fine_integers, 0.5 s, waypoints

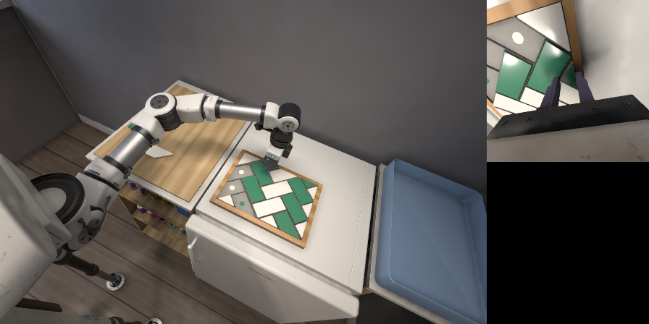R 790 -208 894, 0 0 -100, 96 27 0, 30. Base. Camera 302 -382 1537, 52 31 -80, 65 -75 13
78977,-20784,89376,19020,24973,7,3026,0,0,0

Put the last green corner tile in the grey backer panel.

78974,-20803,88439,19012,24973,5,1945,2,0,0
